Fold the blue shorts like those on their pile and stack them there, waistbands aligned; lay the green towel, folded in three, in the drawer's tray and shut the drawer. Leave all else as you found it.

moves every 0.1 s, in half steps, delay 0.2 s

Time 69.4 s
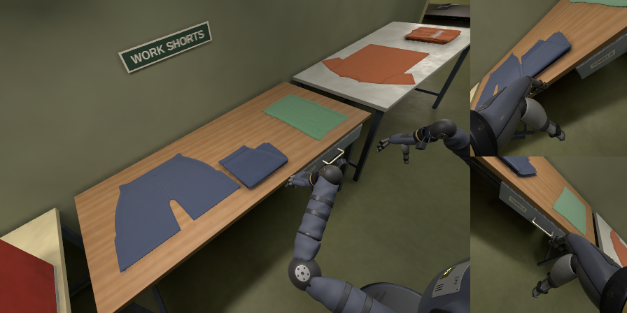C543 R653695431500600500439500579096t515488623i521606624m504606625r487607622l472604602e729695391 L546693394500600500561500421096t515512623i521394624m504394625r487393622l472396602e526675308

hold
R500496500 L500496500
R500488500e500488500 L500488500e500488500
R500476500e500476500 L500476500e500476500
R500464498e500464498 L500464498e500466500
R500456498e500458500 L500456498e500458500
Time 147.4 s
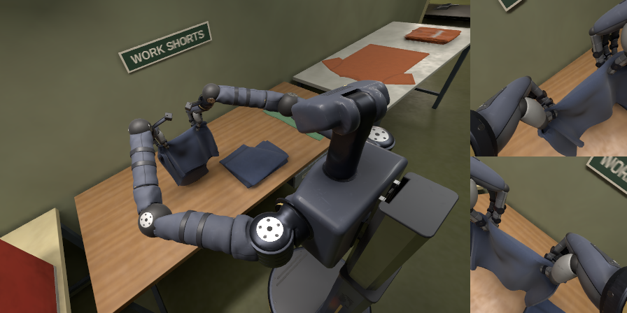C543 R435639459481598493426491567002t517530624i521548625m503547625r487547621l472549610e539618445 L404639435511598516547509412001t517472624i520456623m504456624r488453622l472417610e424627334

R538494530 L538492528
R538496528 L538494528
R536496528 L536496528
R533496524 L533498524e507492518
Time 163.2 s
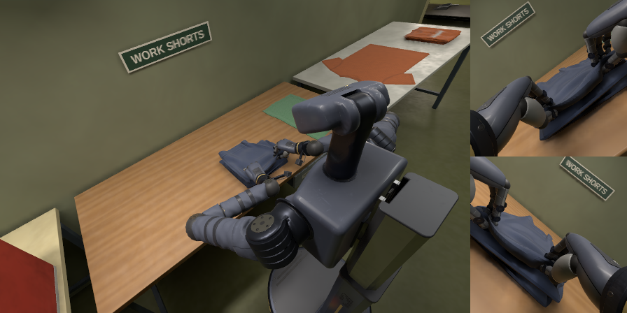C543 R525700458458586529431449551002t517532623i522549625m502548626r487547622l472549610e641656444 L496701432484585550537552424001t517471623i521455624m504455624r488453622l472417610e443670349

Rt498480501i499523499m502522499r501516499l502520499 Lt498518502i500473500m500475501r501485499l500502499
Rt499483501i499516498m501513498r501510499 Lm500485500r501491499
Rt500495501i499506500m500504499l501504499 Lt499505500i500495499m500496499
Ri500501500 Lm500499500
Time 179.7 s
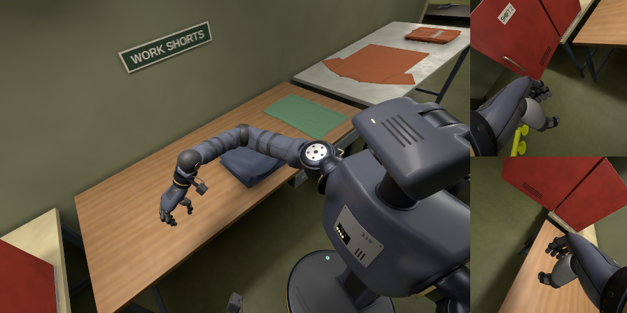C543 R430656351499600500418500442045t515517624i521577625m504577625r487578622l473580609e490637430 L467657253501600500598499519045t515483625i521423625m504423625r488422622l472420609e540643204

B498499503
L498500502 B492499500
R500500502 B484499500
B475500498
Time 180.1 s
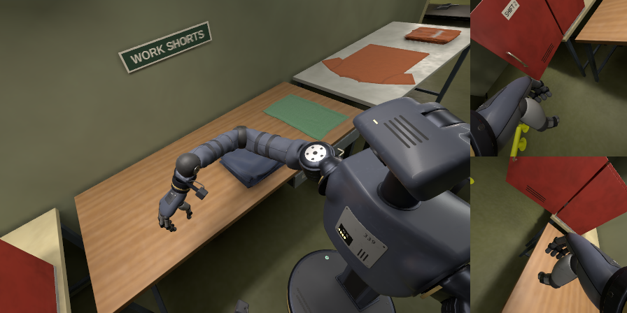C543 R431656348499600500420500440045t515517624i521577625m504577625r487578622l473580609e487637427 L470657250501600500598499521045t515483625i521423625m504423625r488422622l472420609e545643203

B467500496
B459500495
B452500496
B446500496
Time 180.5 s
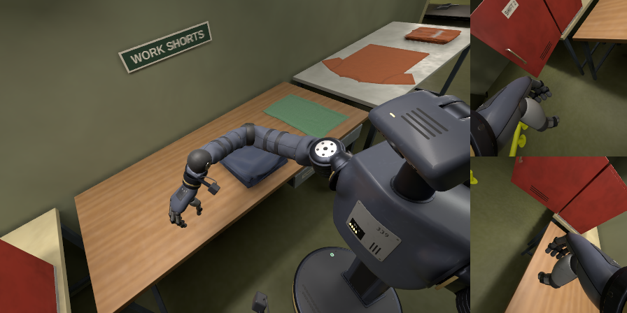C543 R441656352500600500420500440045t515517624i521577625m504577625r487578622l473580609e496637431 L481657254501600500598499521045t515483625i521423625m504423625r488422622l472420609e554643206

B440500497
B436500497
B432500497
B430501497
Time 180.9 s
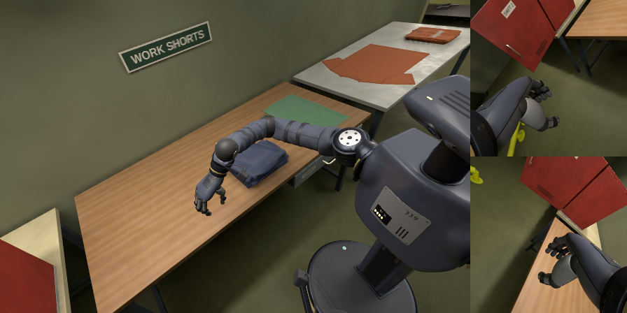C543 R463657361500600500420500440045t515517624i521577625m504577625r487578622l473580609e517637440 L503657263501600500598499521045t515483625i521423625m504423625r488422622l472420609e575643215

B428501498
B428501499
B428500500
B430501500
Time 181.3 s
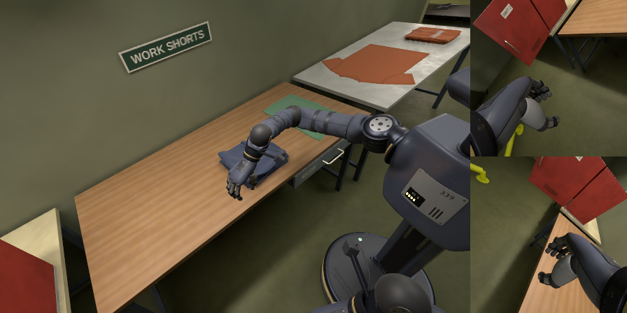C543 R491656374499600500420500440045t515517624i521577625m504577625r487578622l473580609e545637451 L530657276501600500598499520045t515483625i521423625m504423625r488422622l472420609e601643226

L500500500 B433501500
B437500500
B442500502
B448500500
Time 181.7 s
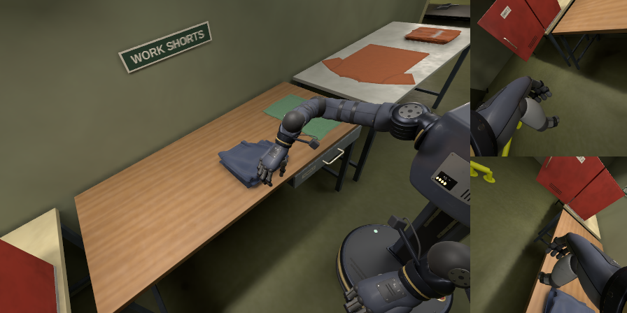C543 R519656385499600500420500440045t515517624i521577625m504577625r487578622l473580609e573637463 L558656287500600500598500520045t515483625i521423625m504423625r488422622l472420609e629643238

B454500500
B461500500
B469500500
B477500500
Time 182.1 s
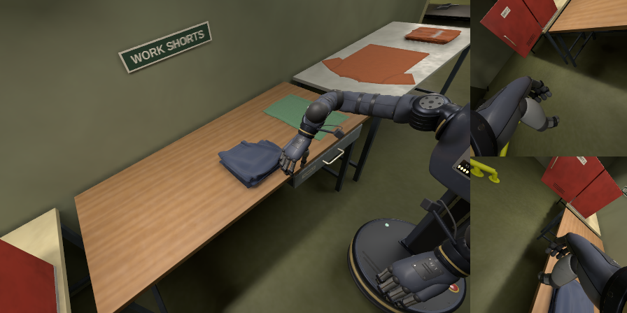C543 R539656393499600500420499440045t515517624i521577625m504577625r487578622l473580609e593637471 L578656295500600500598500520045t515483625i521423625m504423625r488422622l472420609e650643246

B485500500
hold
B499500497
B499500490
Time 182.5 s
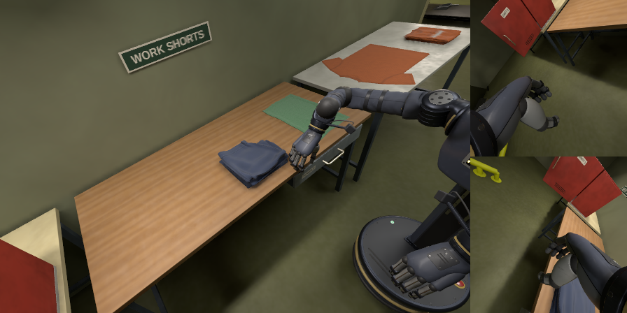C543 R547656397499600500420499440045t515517624i521577625m504577625r487578622l473580609e603637476 L586656299500600500598500520045t515483625i521423625m504423625r488422622l472420609e660643251

B497500481
B496500472
R504498504 B494501465
L500500504 B493501457
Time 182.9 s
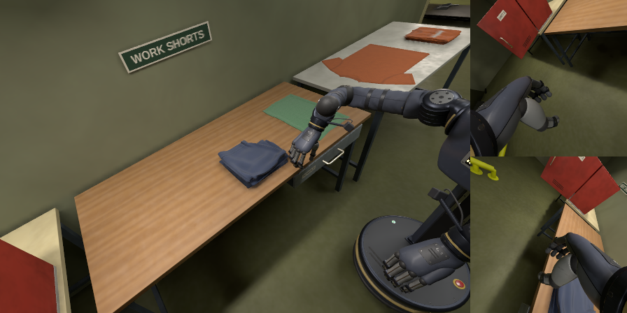C543 R548656402500600501418500443045t515517624i521577625m504577625r487578622l473580609e607637479 L583657303501600500599499516045t515483625i521423625m504423625r488422622l472420609e657643252

R500500502 B492501450
B491501444
L500498502 B490501438
B489501433
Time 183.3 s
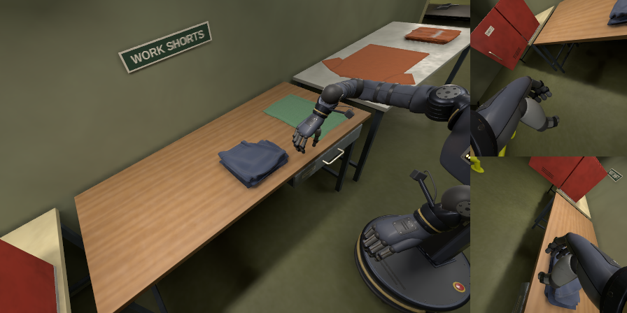C543 R556656424500600501411500455045t515517624i521577625m504577625r487578622l473580609e623637491 L577657321501600500600499503045t515483625i521423625m504423625r488422622l472420609e645643260

R502500502 B489501428
B488501424
B487501421
B487501418
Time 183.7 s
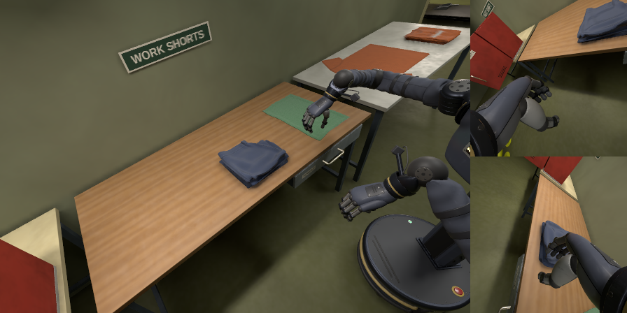C543 R574656454500600501403500474045t515517624i521577625m504577625r487578622l473580609e652637505 L573657349501600500598499483045t515483625i521423625m504423625r488422622l472420609e627643275

B487501416
R502498500500502500500 B487502415
L500500500 B486502415
B487502417
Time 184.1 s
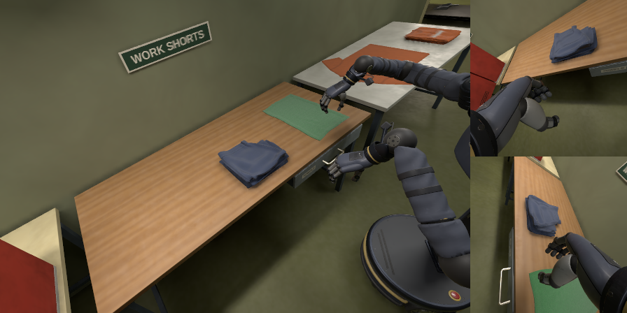C543 R602656485500600500400500499045t515517624i521577625m504577625r487578622l473580609e690637515 L576657383501600500591499459045t515483625i521423625m504423625r488422622l472420609e611643297

B487501419
B487501420
B487501422
B489501426
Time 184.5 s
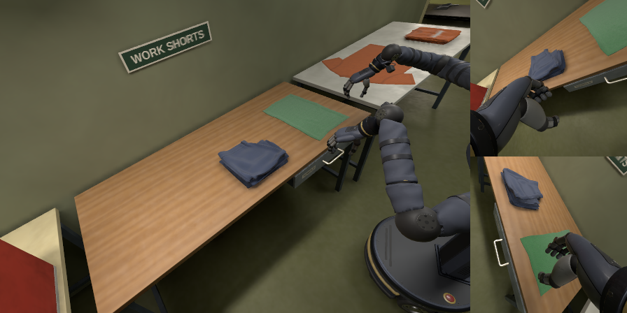C543 R638656508500600500403500524045t515517624i521577625m504577625r487578622l473580609e730637515 L588657415500600500578499438045t515483625i521423625m504423625r488422622l472420609e600643324

B490501431
B490501435
R496500498 B490501441
B492501448
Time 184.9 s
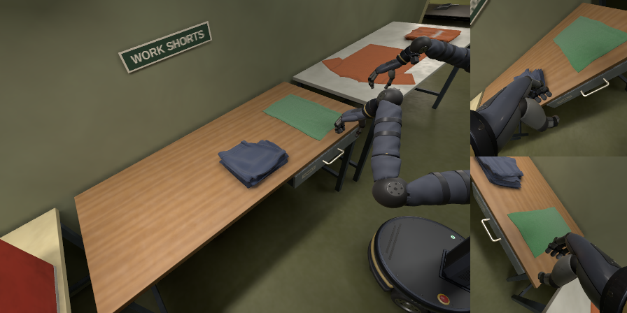C543 R673656520500600500410500544045t515517624i521577625m504577625r487578622l473580609e766637507 L604657440500600500563499423045t515483625i521423625m504423625r488422622l472420609e596643349

B493501455
L498500498 B494501461
L496502498 B495501469
R498500500500498500500 B497501477
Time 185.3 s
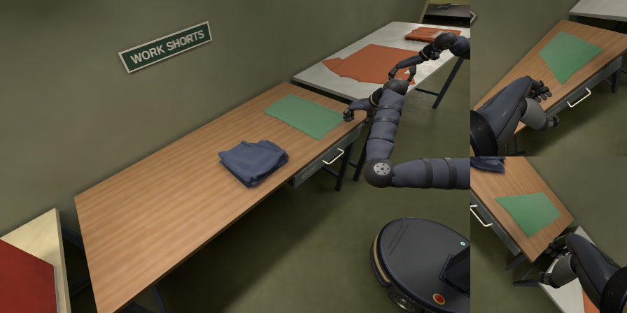C543 R698656524500600501418500557045t515517624i521577625m504577625r487578622l473580609e789637496 L618657455500600500551499414045t515483625i521423625m504423625r488422622l472420609e596643368

L498500498 B498501485
R496500500 B499501492
R496500498
hold
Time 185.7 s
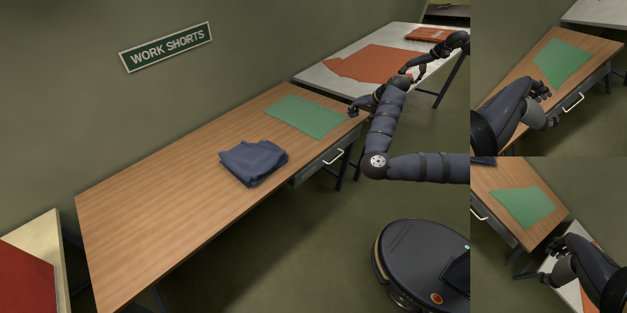C543 R708656524500600501421500561045t515517624i521577625m504577625r487578622l473580609e799637490 L624657460500600500546499411045t515483625i521423625m504423625r488422622l472420609e597643375

hold
hold
L506514498506500504500t500497500i500502500m500503500r500503500l500503500 B500500500
L508532494512498507500t500495499m500502499
